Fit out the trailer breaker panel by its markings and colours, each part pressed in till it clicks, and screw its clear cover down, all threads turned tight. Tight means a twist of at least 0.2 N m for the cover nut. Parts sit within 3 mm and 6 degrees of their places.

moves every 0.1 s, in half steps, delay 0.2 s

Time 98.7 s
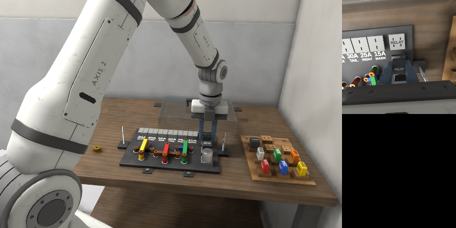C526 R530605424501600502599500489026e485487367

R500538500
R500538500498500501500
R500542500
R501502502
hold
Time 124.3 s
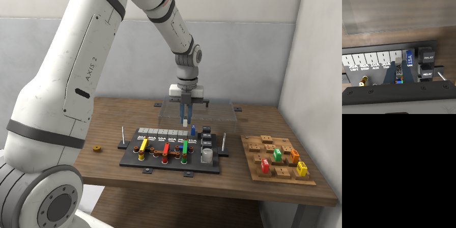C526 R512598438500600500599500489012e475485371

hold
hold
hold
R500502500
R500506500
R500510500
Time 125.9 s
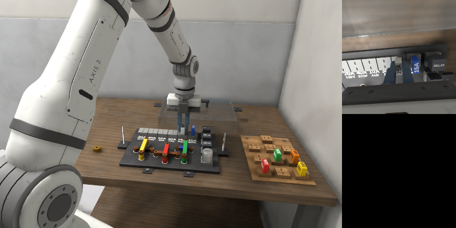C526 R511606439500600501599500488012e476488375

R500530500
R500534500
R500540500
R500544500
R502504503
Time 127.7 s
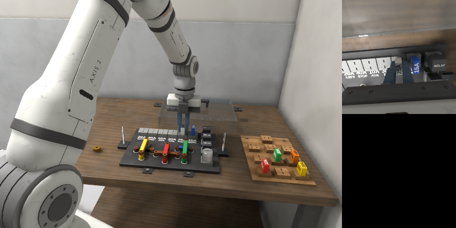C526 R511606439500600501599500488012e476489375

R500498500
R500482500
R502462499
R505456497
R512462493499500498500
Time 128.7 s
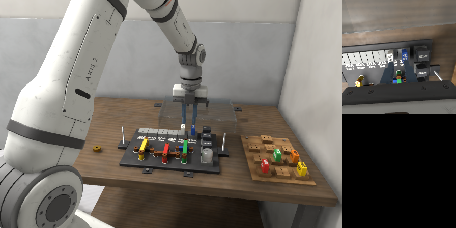C526 R518596435501600500599499489022e476485369

R601494447
R603498446
R604500447
R602504448
R601506447
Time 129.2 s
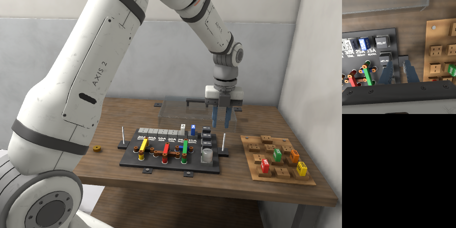C526 R543593422501600500599499489027e487487364

R601510447
R599514448
R591520453500500500500
R580524459
R557524471
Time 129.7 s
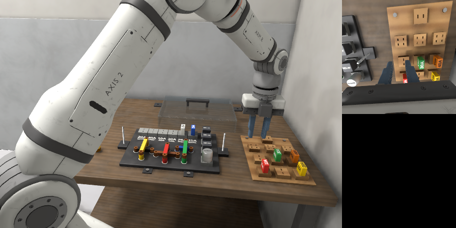C526 R568595409501600500599499489027e501493360

R532520483
R512512493
hold
hold
hold
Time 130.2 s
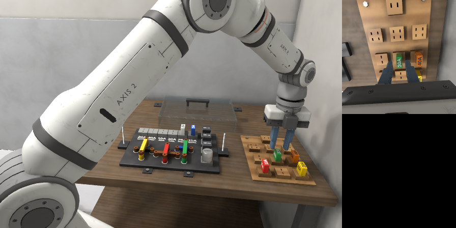C526 R581600402501600500599499489027e510500359

hold
hold
R500512500
R500522500
R500532500501500502500
R500530500
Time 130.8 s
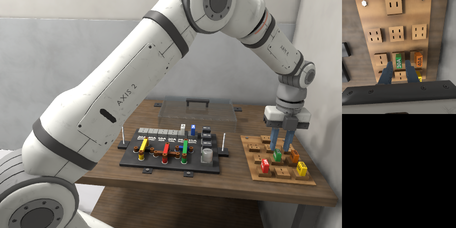C526 R581601402501600500599499489027e510500359

R499524498
R497514499
R500506500
hold
R500500500500500500472
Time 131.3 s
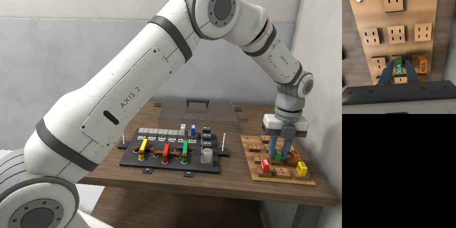C526 R581607402500600501599500489027e512502360

hold
hold
hold
hold
hold
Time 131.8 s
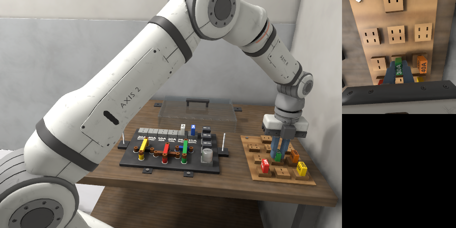C526 R581607402500600501599500489013e512502360

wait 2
R500480500
R497460502
R477446512
R452446522
R426448535
R407452544
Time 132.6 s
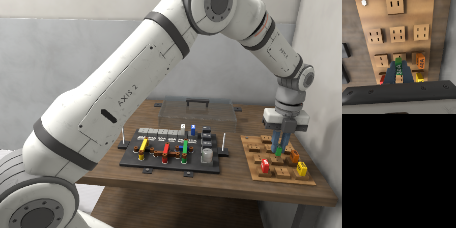C526 R580601403500600501599500488012e509499359

R396460548
R393466550
R391474551
R391482551
R389490552
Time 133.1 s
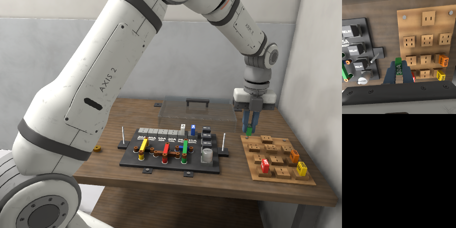C526 R557590413501600501599499489012e493488360

R389496552
R389502552
R391510551
R393520550
R397530550
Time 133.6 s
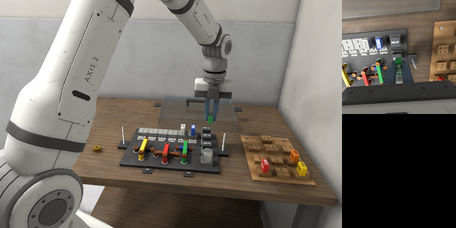C526 R529588427501600501599499489012e479483363

R407544544
R424552536
R452548522
R477536512
R495518503
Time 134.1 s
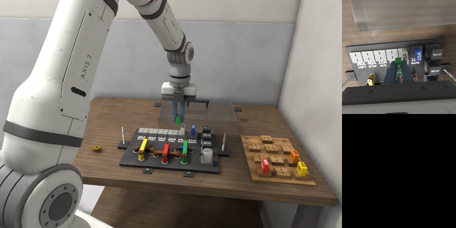C526 R505597438500600501599500488012e471484370

hold
hold
R500500500
hold
R500502500
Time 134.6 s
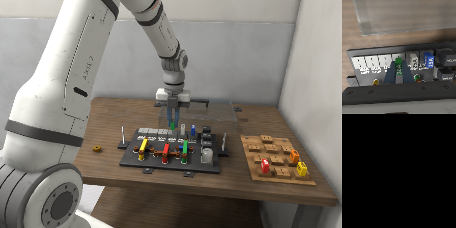C526 R502601439500600501599500488012e471485373

R500504500
R500508500
R500512500
R500512500
R500512500
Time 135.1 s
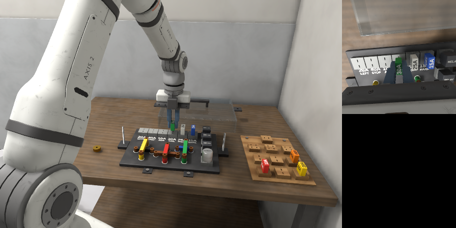C526 R502603440500600501599500488012e471486373

R500512500
R499512498
R499512498
R500512500
R500518500
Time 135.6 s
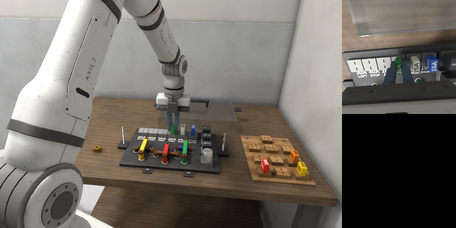C526 R502606440500600501599500489012e472487375

R500522500
R500526500
R500532500
R500534500
R500540500
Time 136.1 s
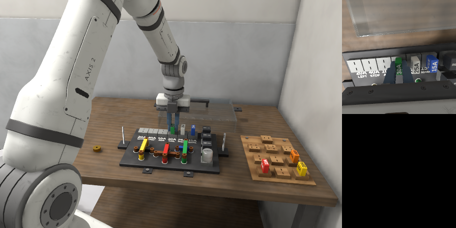C526 R502606440500600501599500488012e472487375

R500542500
R501504502
hold
hold
hold
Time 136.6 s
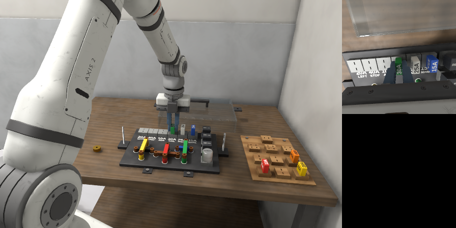C526 R502606440500600501599500488012e472487375

hold
hold
R500500500
hold
hold
hold
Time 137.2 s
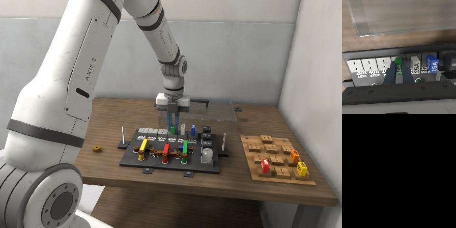C526 R502606440500600501599500489012e472487375

R500500500500500500510
hold
hold
hold
R500492500
R500472500
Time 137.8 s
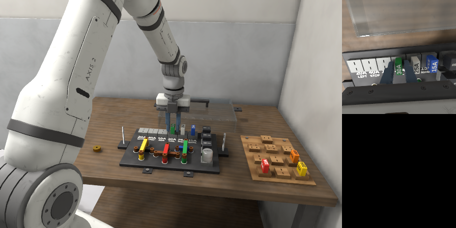C526 R502606440500600501599500489022e472487375

R502456499
R506456494
R519464484499500498500
R546470463
R569472445500500500505
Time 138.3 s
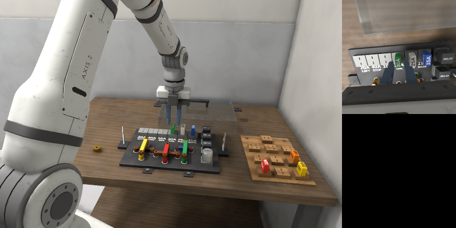C526 R503598439500600501599500489022e470484372

R587478432
R592486428
R593492426
R593496426
R593498426
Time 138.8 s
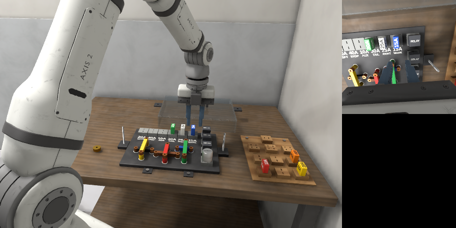C526 R522593424500600501599500489027e476481363

R594502427
R593504426
R593508426
R593512426
R591516429
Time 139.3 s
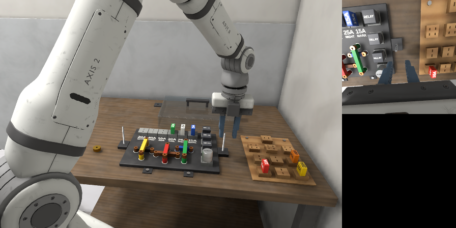C526 R543593408500600501599500489027e485482356

R582522435
R566524447
R542524465
R522520482
hold
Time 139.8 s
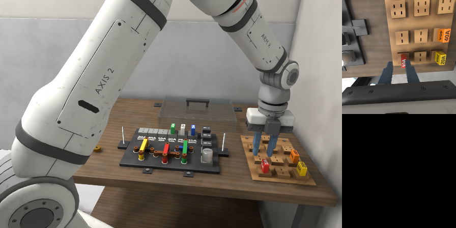C526 R564597391500600501599500489027e498487351

R503502498
hold
hold
R500512500
R498522501
R498530501
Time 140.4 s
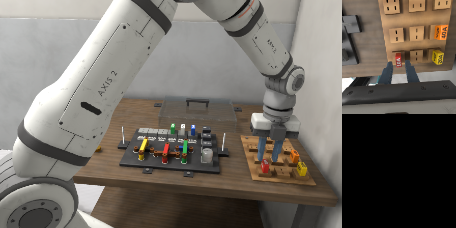C526 R567600388501600500599499489027e500488351

R500530500
R500524500
R500514500
R500506500
hold
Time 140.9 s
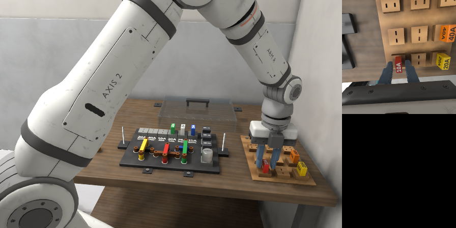C526 R567606388501600500599499489027e503491352

hold
R500500500500500500472
hold
hold
hold
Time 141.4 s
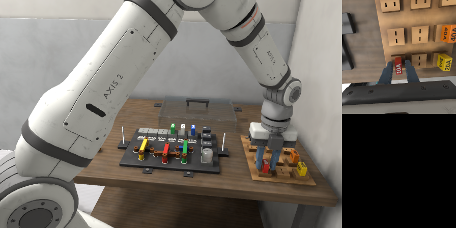C526 R567607388501600500599499489024e503491352

hold
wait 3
R500480500
R497462502501500502500
R479454512
R460462526
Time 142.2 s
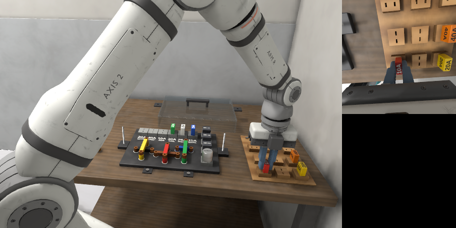C526 R567606388501600500599499489012e503491352

R436470545
R422476556
R411482562
R410486563
R410488563
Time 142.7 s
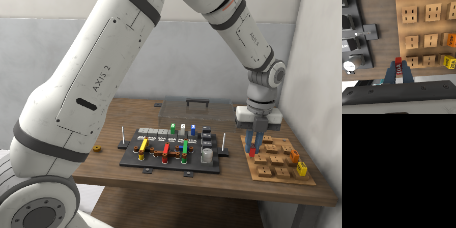C526 R556597396500600501599500489012e493485353

R410490563
R410490563
R410490563
R410490563
R411490565500500500500
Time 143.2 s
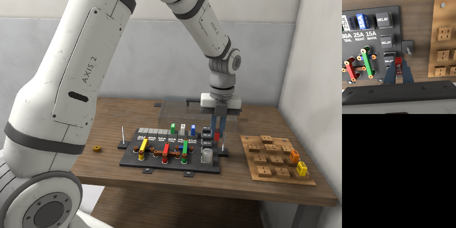C526 R533594412500600501599500489012e481481357

R410494563
R410496563
R410502563
R414510563
R425526554
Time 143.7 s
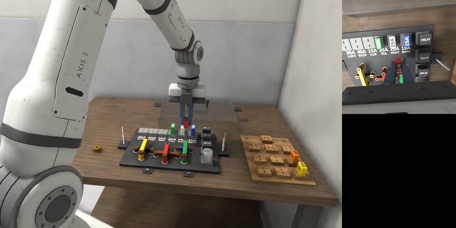C526 R510593428501600501599499489012e471480363

R441538542
R465538523
R486530511
R498516501
hold
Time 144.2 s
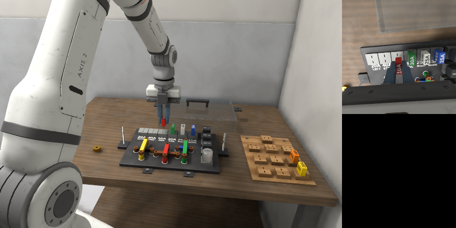C526 R493599441500600501599500489012e466483372

hold
hold
R500502500
R500506500
R500510500
R500510500
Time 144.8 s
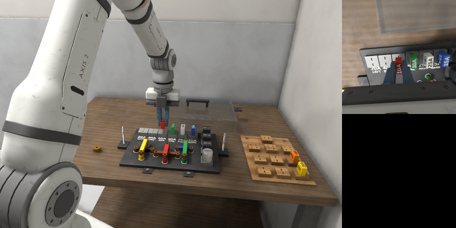C526 R493601441500600501599500489012e467484373

R500512500
R499512498
R499512498
R500514500
R500512500
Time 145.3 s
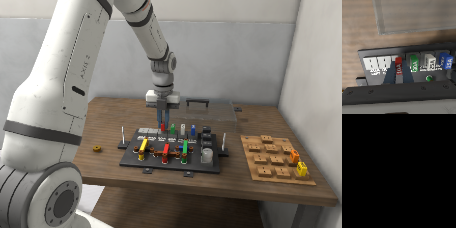C526 R493604441500600501599500489012e467485374

R500512500
R500516500
R500520500
R500526500
R501528502
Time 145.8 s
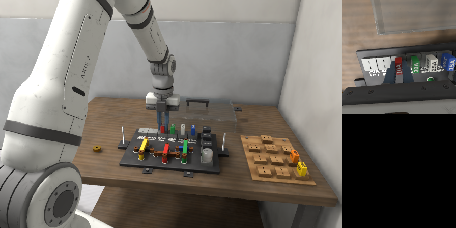C526 R493606441500600501599500489012e467486375

R501534502
R501538502
R501542502
R502504503
hold
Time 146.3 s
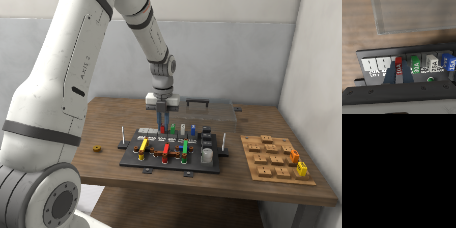C526 R493606441500600501599500489012e468486376

hold
hold
hold
hold
R501500502
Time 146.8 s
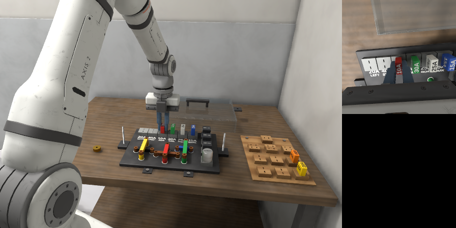C526 R493606441500600501599500489012e467486375

hold
hold
hold
R500500500
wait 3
R500500500500500500510
hold
hold
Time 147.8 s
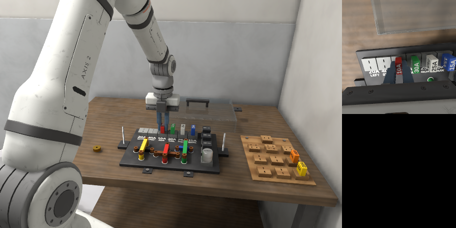C526 R493606441500600501599500489012e467486375

hold
R500494500
R500478500
R503460501
R506456499
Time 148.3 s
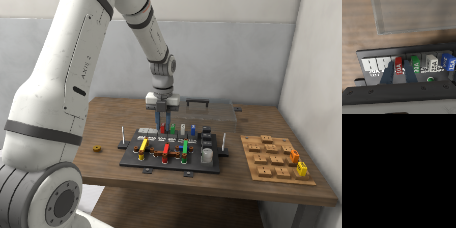C526 R493605441500600501599500489022e467486375

R519464493499500498500
R549470480
R580474466500500500505
R601480458
R609486456
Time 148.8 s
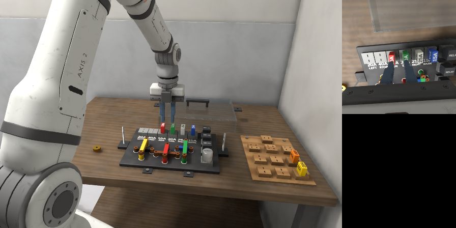C526 R499596438501600500599499489022e467483370

R612492457
R612492457
R611496455
R611498455
R612500454
